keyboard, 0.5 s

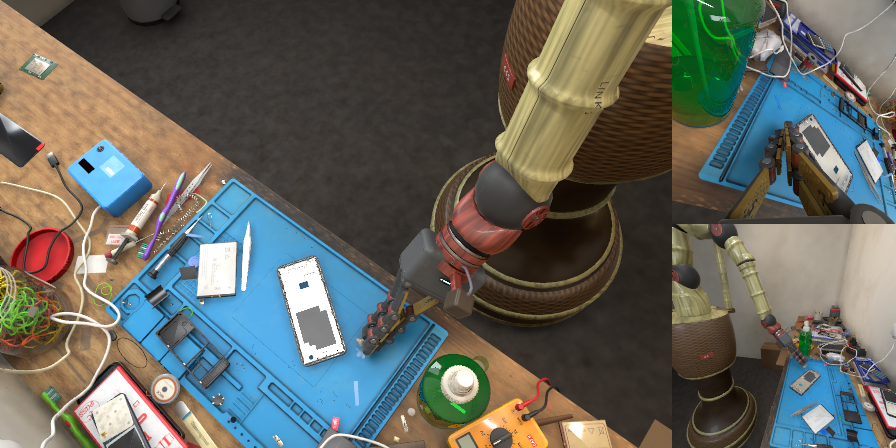R -13 684 147, -59 69 -42, -81 -52 28, 2. Camera 1475, -9 90 43, 99 10 0

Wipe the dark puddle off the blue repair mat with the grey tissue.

> a6 r8 s7 z3
